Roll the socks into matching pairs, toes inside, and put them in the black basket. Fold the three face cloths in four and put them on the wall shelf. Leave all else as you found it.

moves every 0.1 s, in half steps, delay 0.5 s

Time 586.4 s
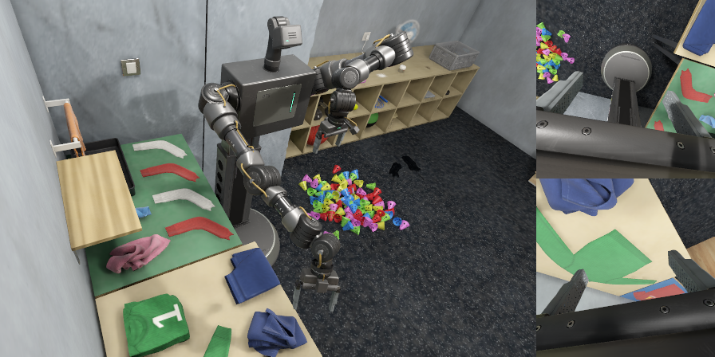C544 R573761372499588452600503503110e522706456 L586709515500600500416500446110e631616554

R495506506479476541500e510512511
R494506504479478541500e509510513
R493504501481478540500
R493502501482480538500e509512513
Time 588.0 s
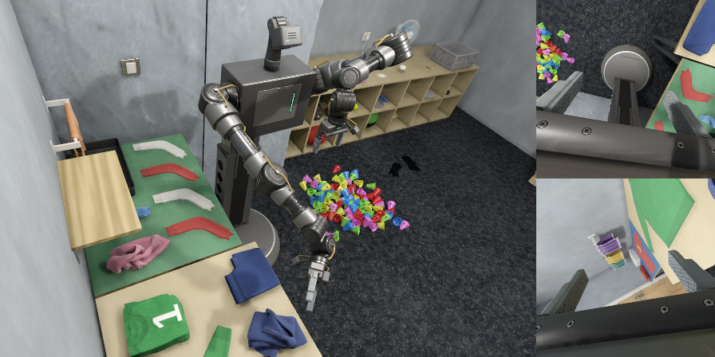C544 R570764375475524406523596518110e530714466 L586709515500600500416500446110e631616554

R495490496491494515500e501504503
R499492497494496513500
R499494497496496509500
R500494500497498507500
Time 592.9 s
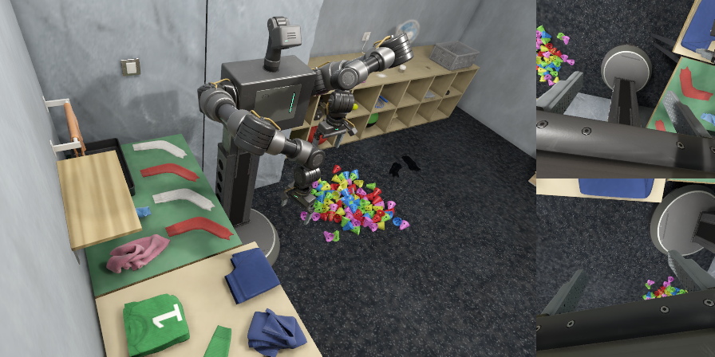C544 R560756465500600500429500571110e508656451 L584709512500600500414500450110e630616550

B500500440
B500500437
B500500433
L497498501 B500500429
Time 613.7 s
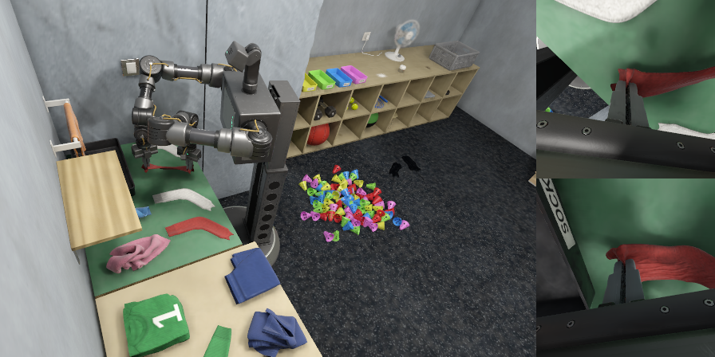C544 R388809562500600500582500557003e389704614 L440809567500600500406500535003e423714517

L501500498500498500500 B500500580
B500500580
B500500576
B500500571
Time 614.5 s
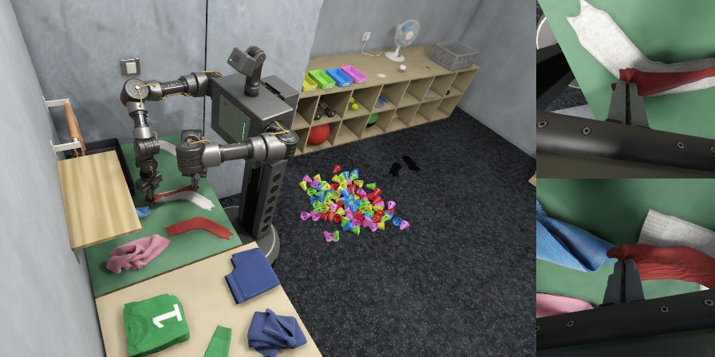C544 R408809510500600500551500586003e386704560 L452809537500600500400500492003e457714484

B500500523
R496500503 B500500511
hold
hold
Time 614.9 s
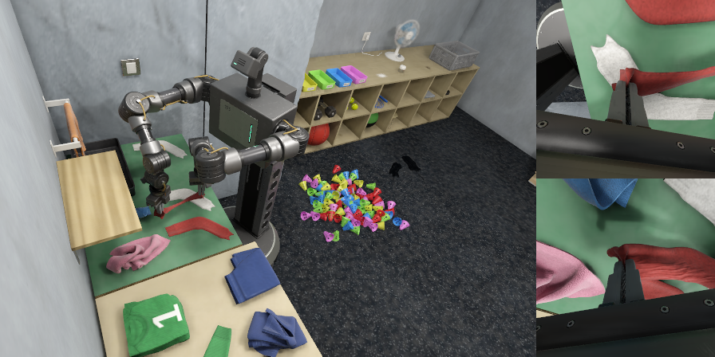C544 R421809494500600500536500593003e393704536 L461809527500600500403500476003e476714475

L499500502
L500500500
hold
hold
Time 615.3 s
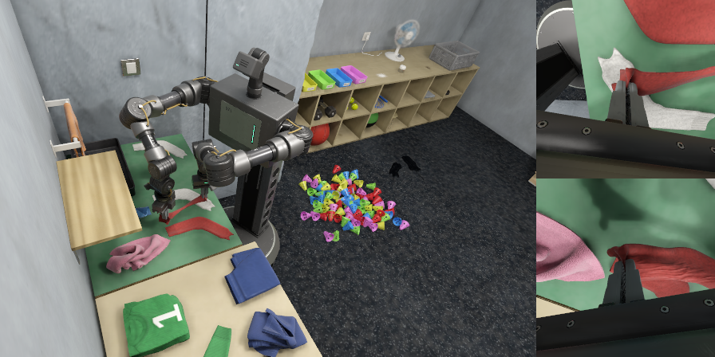C544 R427809487500600500529500596003e397704526 L465809523500600500405500468003e484714472

hold
R502498501500504500500 L506498492500504500500
R505498503500510500500 L513498482500512500500
R511496505500518500500 L521496464500520500500
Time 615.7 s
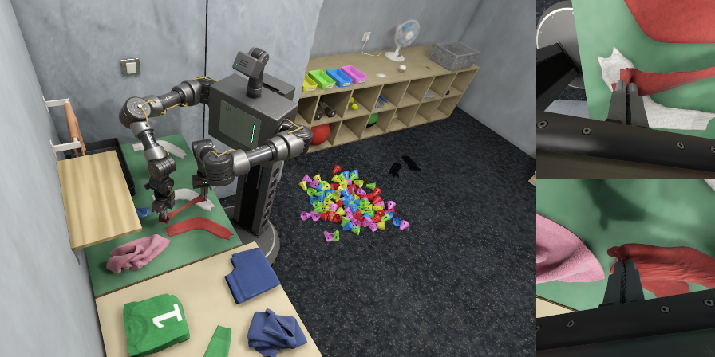C544 R427809487500600500529500596003e396704527 L465809523500600500405500469003e484714472

R515494507500524500500 L529496452500528500500
R516492508500530500500 L536494442500534500500
R518494508500534500500 L539494441501538498500
R520496509500536500500 L538494443501538498500
R521498512502534501500 L536498451500536500500
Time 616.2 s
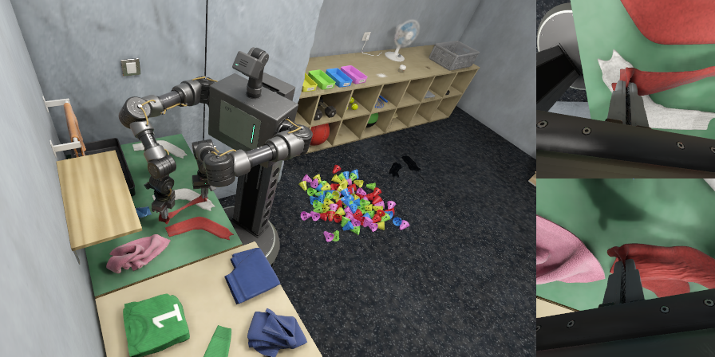C544 R427809487500600500532500595003e396704527 L466809522500600500404500472003e485714471

R526502516502536501500 L537502458500536500500
R528506520500536500500 L539506468498534499500
R530512521500536500500 L543512474498534499500
R531514523500536500500 L544516481500532500500
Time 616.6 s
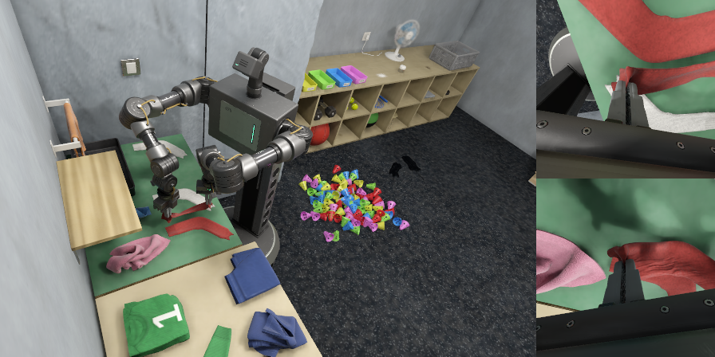C544 R431808489500600500550500587003e396705527 L472808511500600500400500494003e494712462

R527514522500530500500 L537514486500526500500
R521510516500522500500 L528510491500518500500
R510506507 L515506496
L507502499501504498500
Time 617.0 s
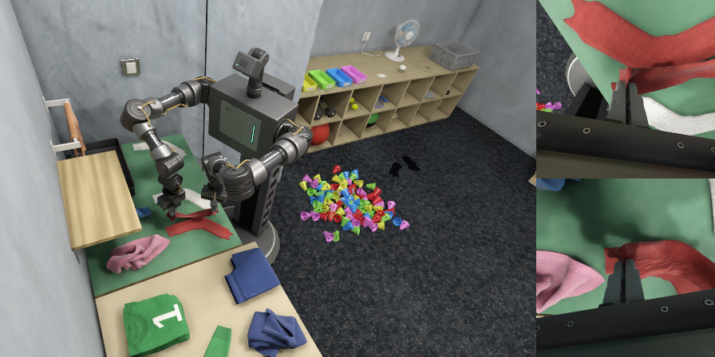C544 R435808492500600500570500571003e397707526 L480808502500600500402500519003e503711454

hold
hold
hold
hold
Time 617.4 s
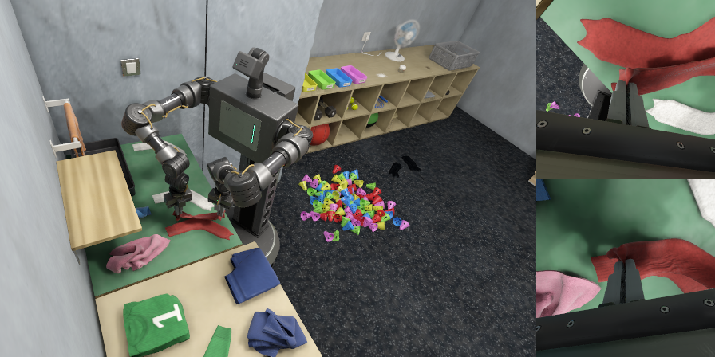C544 R441811496500600500583500556003e398710525 L487811499500600500407500536003e508713450

hold
R501506494 L499506493
R500512485 L500514485
R503522475 L502522472
R503528466 L504528467
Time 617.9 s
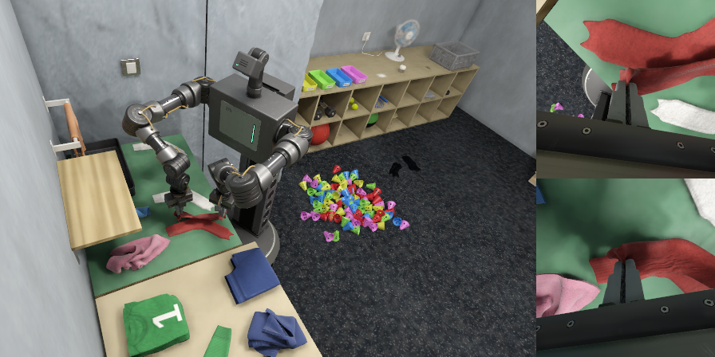C544 R441811496500600500584500555003e398711525 L488811499500600500407500538003e509713450

R503532466 L502532468499500502500e523518489
R502534472498502499500 L502536472
R500538480 L500538480
R500542485 L501542483
R501538487 L501538487
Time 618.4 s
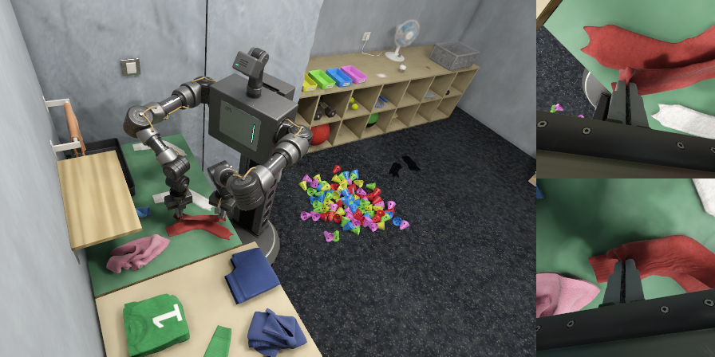C544 R441813493500600500584500555003e399713524 L488813496501600500407501538003e511715448

R502530490 L502528492
R500516496 L502514496
L501506498
hold
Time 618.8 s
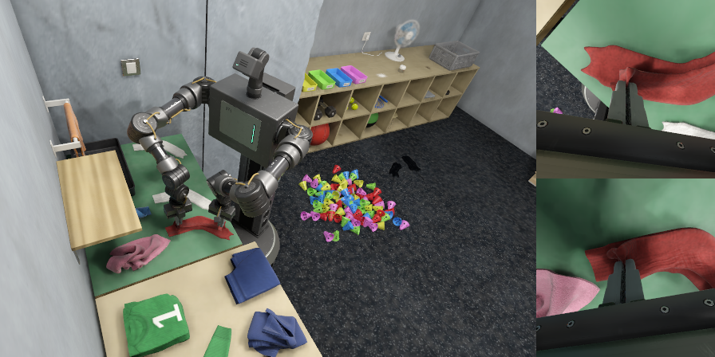C544 R442820488500600500584500554003e403718522 L489821491500600500407500538003e516720446

hold
hold
R500500500502500501510 L500500500500500500510
R498500499500500500506 L500500500500500500506
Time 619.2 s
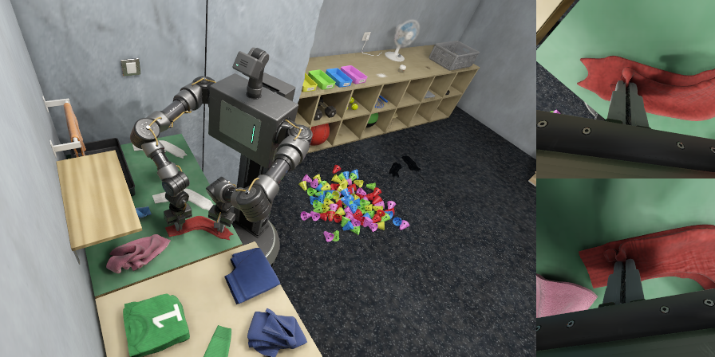C544 R442827485500600500584500554003e405723521 L489827489500600500407500538003e517725446

R499502497500500500500
hold
hold
R500500500
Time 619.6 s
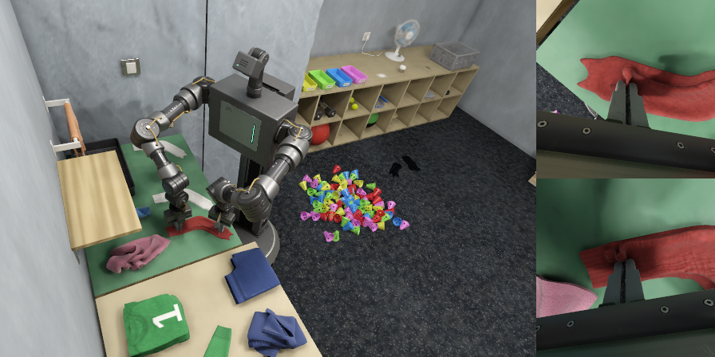C544 R442827486500600500584500554003e405723521 L489827489500600500407500538003e518725446

R500500500500500500506 L503500499500500500507
R496500498 L504500497
R495500497500500500512 L506500496500500500513
R491500496 L508500497
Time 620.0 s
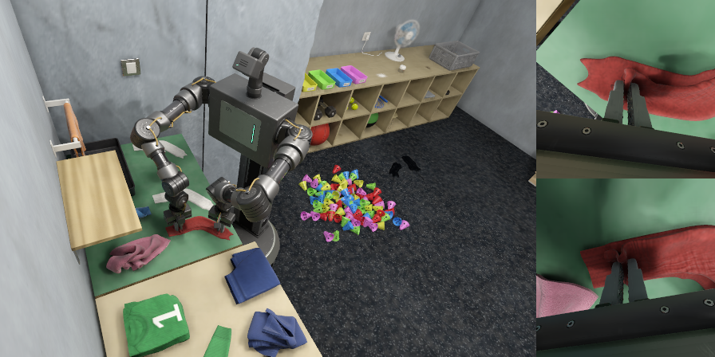C544 R442827485500600500584500554008e405723521 L489827489500600500407500538008e518725446

R492500494500500500506 L510500498500500500506
R490500493 L511500496
R492500494500500500506 L511500496500500500507
R491500496 L511500496
R494500495500500500507 L508500497500500500506
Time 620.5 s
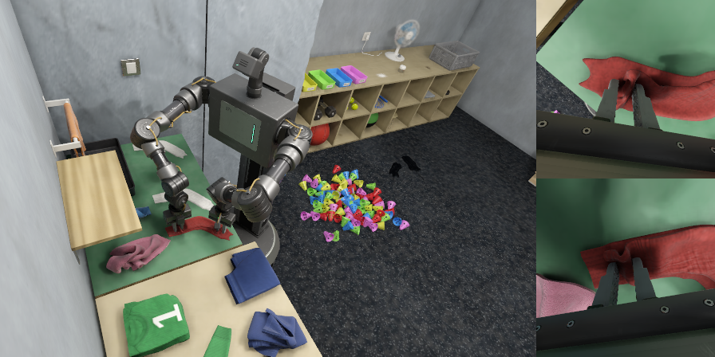C544 R441827485500600500584500554021e405723521 L489827488500600500407500538021e518725445

R493500497 L505500498
R496492498 L503492499
R498482499 L503480499
R500472500 L500472500
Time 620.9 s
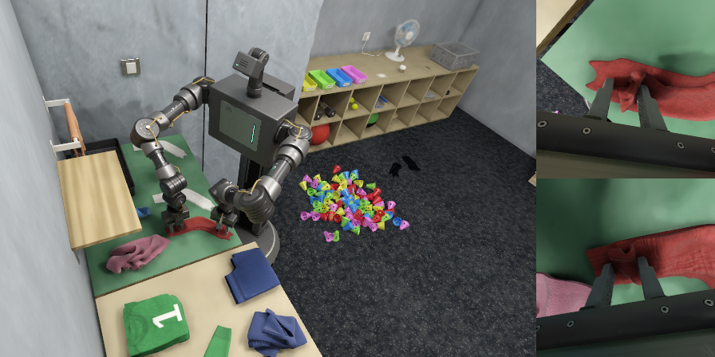C544 R439827484500600500584500554033e405723521 L492827487500600500407500538034e520725444

R500468500 L502470501
R500474500500500500503 L500476500501500498503
L500486500
R500496500 L499496502500500500500
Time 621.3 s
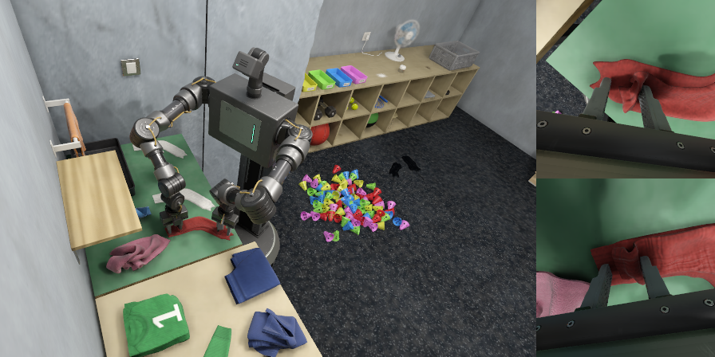C544 R438826483500600500584500554040e405723521 L493826487500600500407500538040e521724444

hold
hold
hold
hold
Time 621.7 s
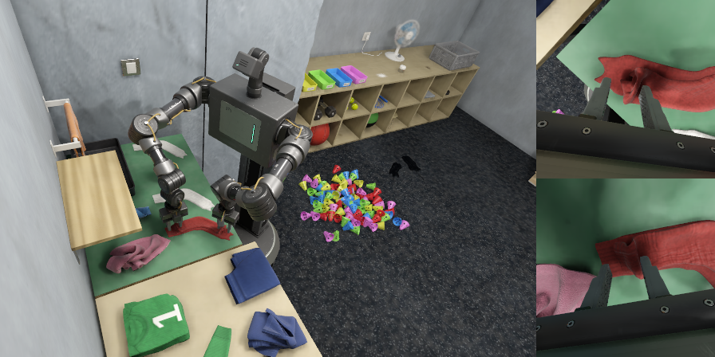C544 R438821483500600500584500554040e404719521 L493821487500600500407500538040e522720443

R499488506495496497500 L502500501500500500503
R499474513490492493504e465476519 L505500503502500501505
R497454521484488488500 L508502506501500503500
R498440528479486484506 L509502509500500504503
R498432532474482479500 L510502507500500504500
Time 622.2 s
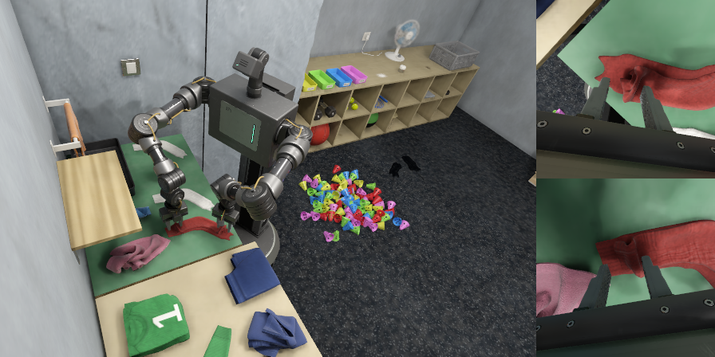C544 R438820483500600500584500554043e404718522 L493820487500600500407500538043e521719443

R497436534473482477500 L508502506503500504500
R499448530473484477500
R502460525476488476500 L502502501
R503468521479492475500 L500504500
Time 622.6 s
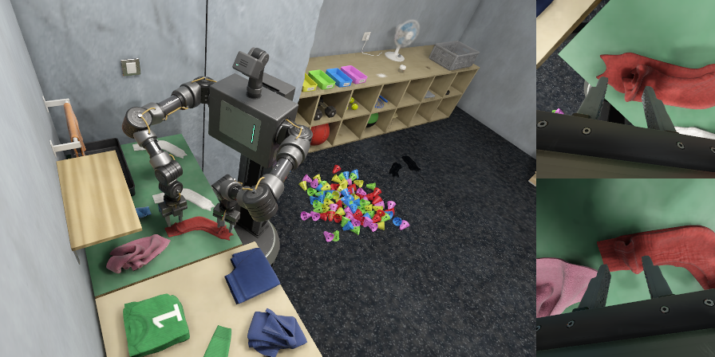C544 R438814486506600492581500559049e397714525 L494821487499600501407499538051e523720443

R503470521477494474500
R504468524476494471500 L500506500
R503468526474494470500 L500506500
R503468526475494468500e458538600 L500506500
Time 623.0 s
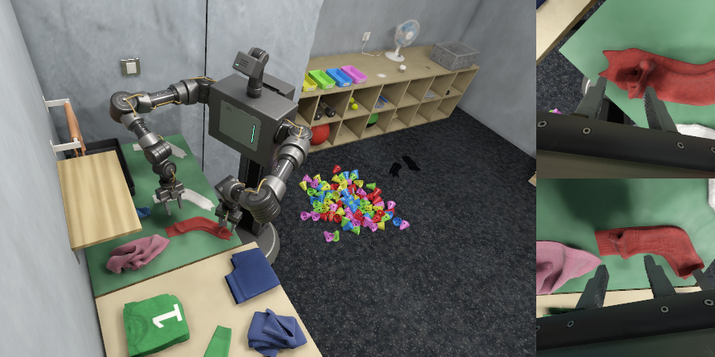C544 R438802492522594476573500568049e380709541 L495821489497600502407496538051e525721442

R504468524473494468500e466536597 L500506500
R504468524473494468500e473540596 L502508501
R503470526472494469500 L502508501
R503470526472494469500 L500506500
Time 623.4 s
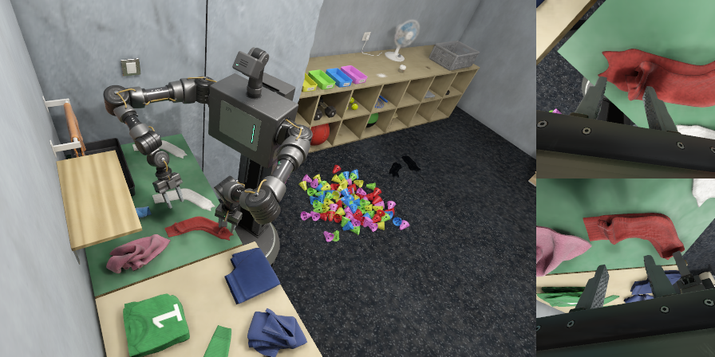C544 R438796497540584463570498571049e368714558 L495822488497600502407496538051e525722442

R503472526473494468500 L500508500
R504472524475492468500 L500508500
R503472521476494471500 L500506500
R503474521475494473500 L501508498
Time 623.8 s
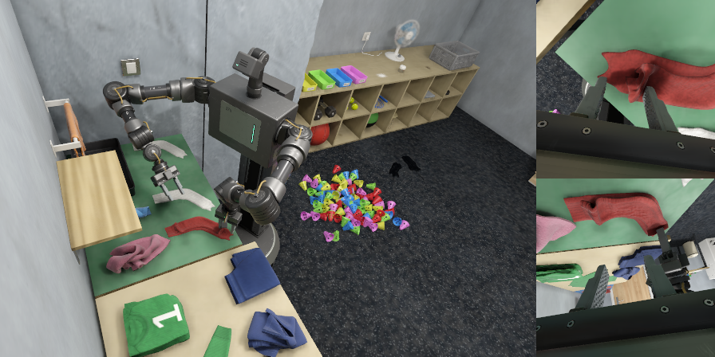C544 R439789502558565451566496575049e361721578 L495823489497600502407496538051e525723442

R503478521477494474500 L501508498
R501478521479494475500 L500506500
R501480521481496475500 L500506500
R500482518483496479500 L500506500
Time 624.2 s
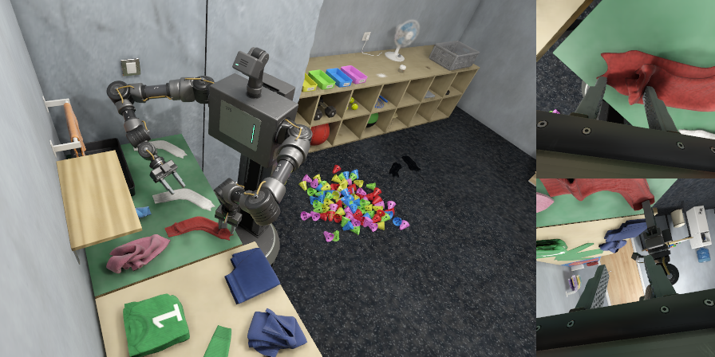C544 R440783506572542445562497578049e359729594 L495825489497600502407496538051e525724442

R502484514486496482500
R501486512487496485500 L502504501
R500490509490498489500
R501494507493498492500
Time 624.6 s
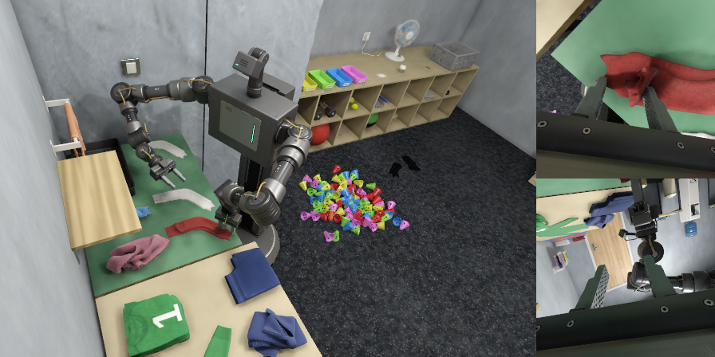C544 R440779510579522443559498581049e359735602 L495826488497600502407496538051e526726442

R502496505496498494500 L500502500
R501498503497500496500 L500502500
hold
hold
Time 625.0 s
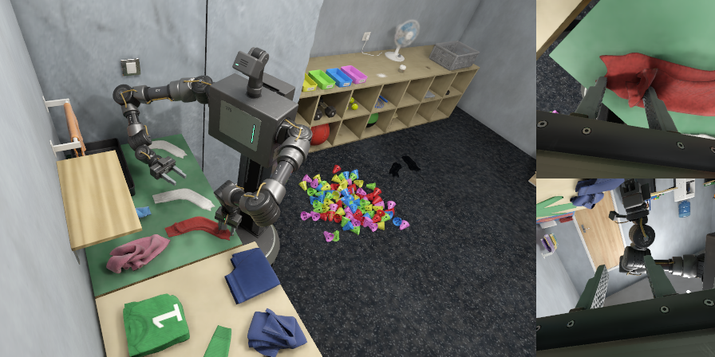C544 R440776514582505444557499582049e361740606 L495827488497600502407496538051e526727442

hold
L500502500500500500495
L497500501500500500489
L495500502
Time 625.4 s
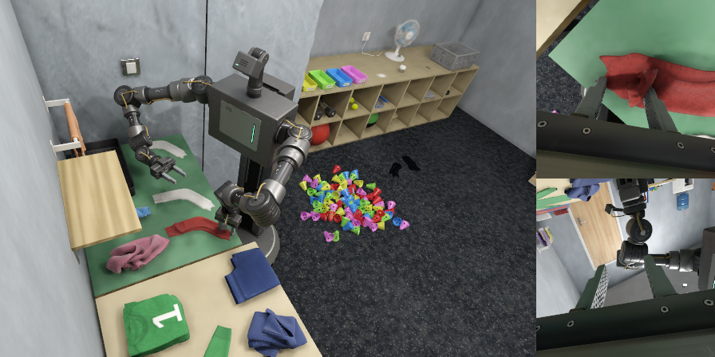C544 R440775514583500444556500583049e361741607 L495827488497600502407496538051e526727442

L495502502499500502494
L494502504
L494500504501500503494
L492500503
L492502503502500501494
L492502503501500503500
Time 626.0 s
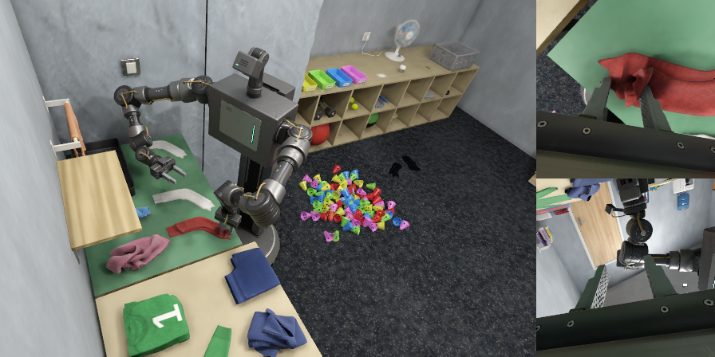C544 R440775514583500444556500583049e361741607 L495827489496600502407496538040e525727443

L492500503501500503494
L495500502501500503500
L494502504501500503494
L492502503502500505500
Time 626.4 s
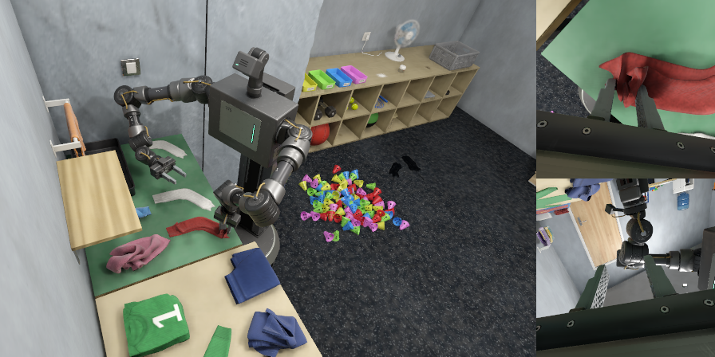C544 R440775514583500444556500583049e361741607 L494827489495600502408495538028e525727443

L492500503503500508489
L495500502503500508500
L496502503504500506500
hold
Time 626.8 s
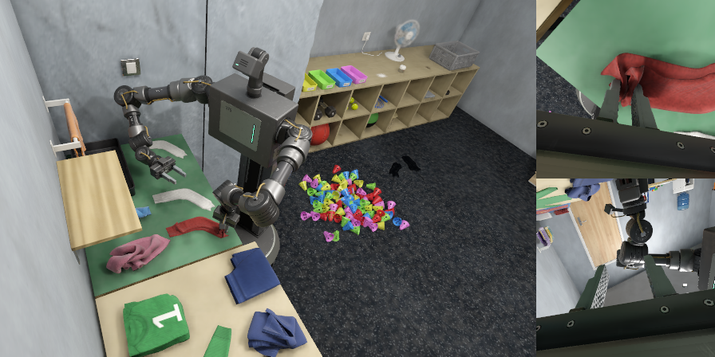C544 R440775515583500444556500583049e361741607 L492827490493600503408493538017e525727443

hold
hold
R500496500e498492495 L500498500
R500490500e498484495 L501490498e497486501
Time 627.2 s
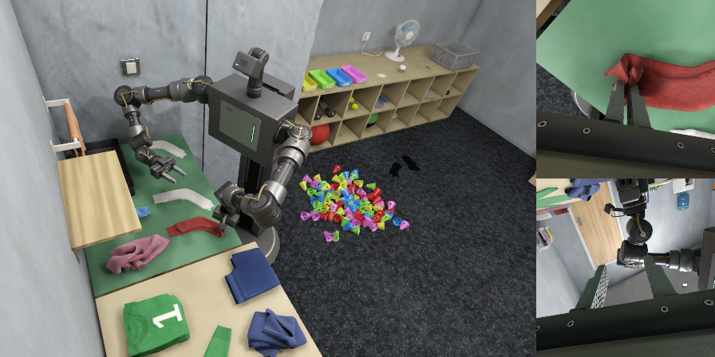C544 R440775515583500444556500583049e361741607 L491827490490599504408489538007e528728442

R501478498e499476497 L501480498e497474501
R500466500e500468500 L500468500e498464499
R502456501e500460500 L499458502e500458500
R502448501e499452502 L499446502e500450500
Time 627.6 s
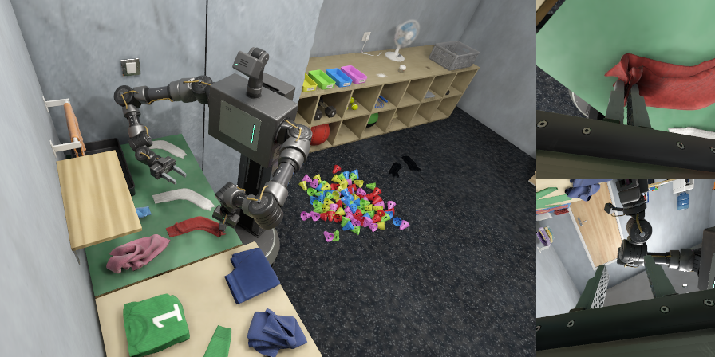C544 R440775515583500444556500583049e361741607 L490827491488599505408487538007e529729442

R500444500e499448502 L500442500e501446498
R500450500e500452500 L500450500e501452498
R500452500e500454500 L501452498e500452500
R500456500e500456500 L500456500e500456500
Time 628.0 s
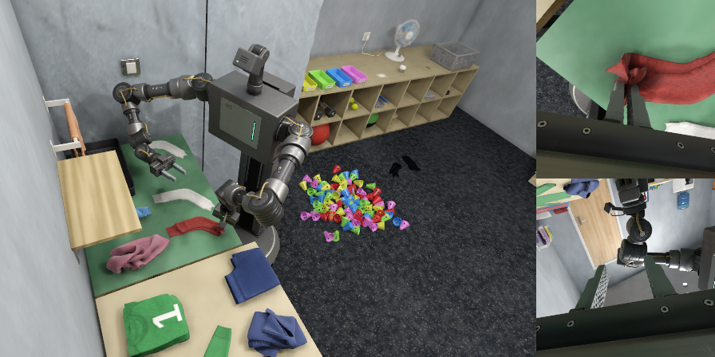C544 R440770514583500444556500583049e361737606 L490823490488599505408487537007e528724442

R500456500e500456500 L500456500e500456500
R500458500e500456500 L500458500e500458500
R500454500e500456500 L500456500e500456500
R500458500e500458500 L502458501e502460501
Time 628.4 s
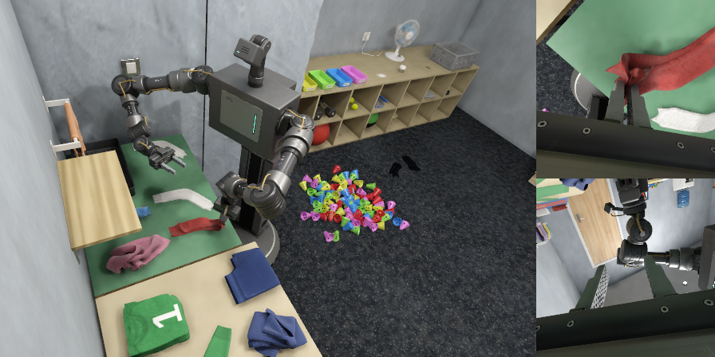C544 R440760514583500444556500583049e361727607 L490812491488599505408487537007e528714441

R500456500e500456500 L500456500e502456501
R500456500e501454498 L500454500e502454501
R502452501e500452500 L500452500e500452500
R502452501e500454500 L500452500e500454500
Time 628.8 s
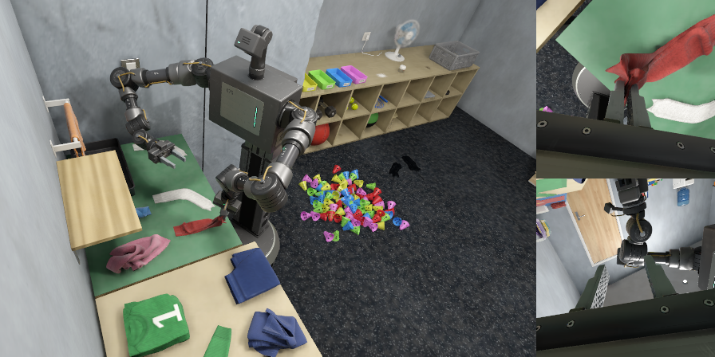C544 R440751514583500444556500583049e361718607 L490803490488599505408487537007e528705441

R500456500e500456500 L500456500e500456500
R500458500e501456498 L500458500e502458501
R500454500e501454498 L500454500e502454501
R500452500e500452500 L500452500e500452500
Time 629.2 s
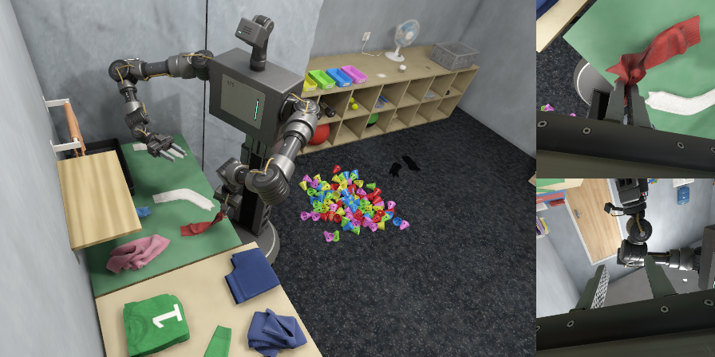C544 R440742514583500444556500583049e361709607 L490794490488599505408487537007e528696441

R500456500e501456498 L502456501e500456500
R500464500e501460498 L500464500e502464501
R502478501e502472496 L500478500e502476501
hold
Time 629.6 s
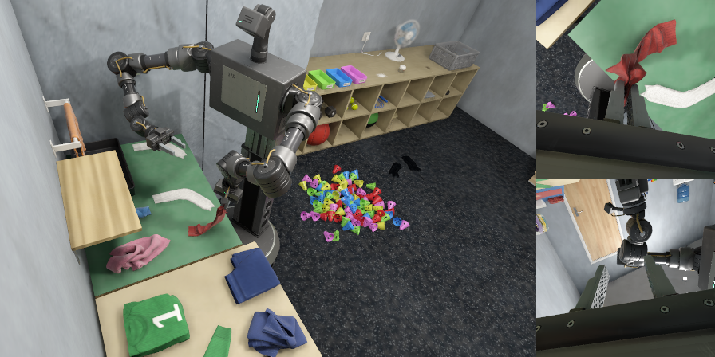C544 R440733514583500444556500583049e361700607 L490785490488599505408487538007e528687441

R500498500
hold
hold
hold
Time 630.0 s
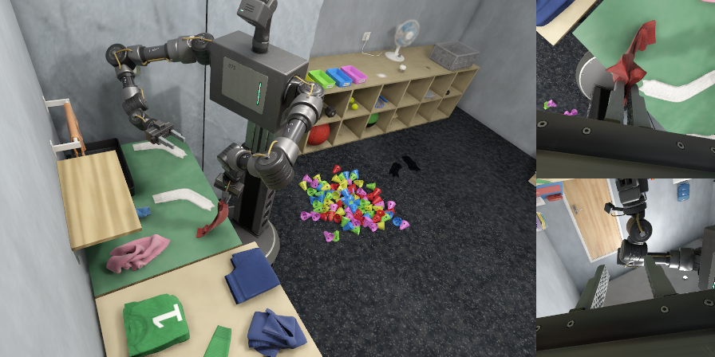C544 R440725514583500444556500583049e361691606 L490777490488599505408487538007e528679442

R502498501
hold
L499494502499498502500
L495488502500496500500
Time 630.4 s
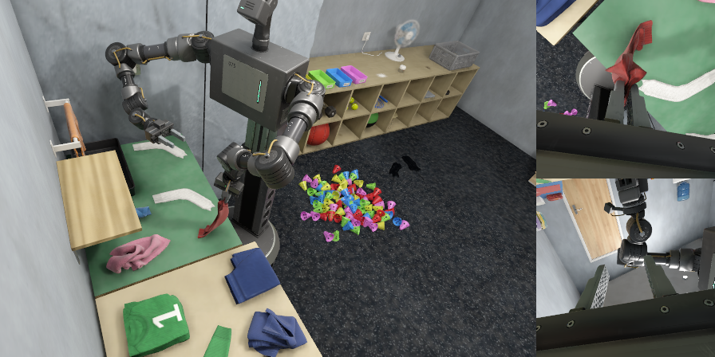C544 R440724514583500444556500583049e361690606 L490776490488599505408487538007e528677442

L489476504500490500500
L480464504499484497500
L474450508500478496500
L469440510500474496500
L464430512500470496500
L461424513501466494500
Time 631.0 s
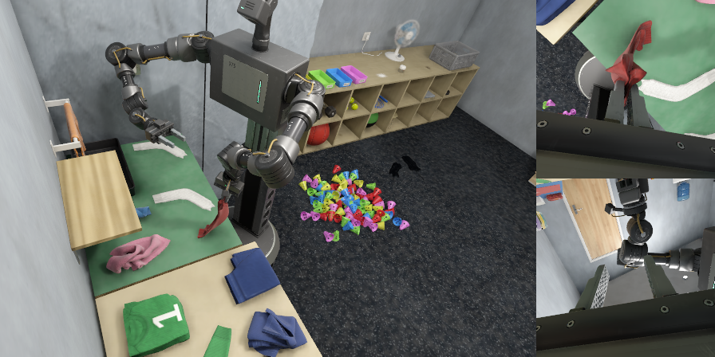C544 R440724514583500444556500583049e361689606 L490776491487599505408487537007e528677442

L458416514501462494500
L457414513501462494500
L457416513501462494500
L457416513501462494500e470422532
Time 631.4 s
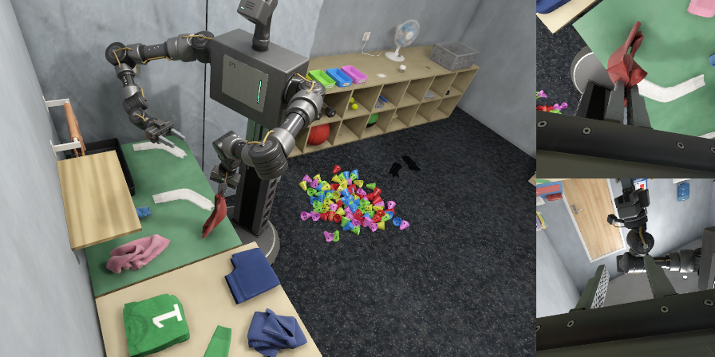C544 R440724514583500444556500583049e361689606 L485766492489599503403489523007e521669444

L458420514501464494500
L461424513501466494500
L468434512500470496500
L472444509500474496500
